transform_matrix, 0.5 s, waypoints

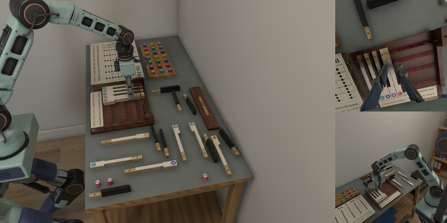R 498 249 61, 0 0 -100, 0 -100 0, 26. Base. Camera 458 -790 839, 15 74 -66, 98 -21 -1
matrix: 1.000 -0.001 0.005 0.498 -0.001 -1.000 0.004 0.249 0.005 -0.004 -1.000 0.061; gripper: 0.026
base: 0.000 0.000 0.000

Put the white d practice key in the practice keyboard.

matrix: 0.970 0.242 0.004 0.492 0.242 -0.970 0.004 0.231 0.005 -0.003 -1.000 0.074
base: 0.000 0.001 0.000
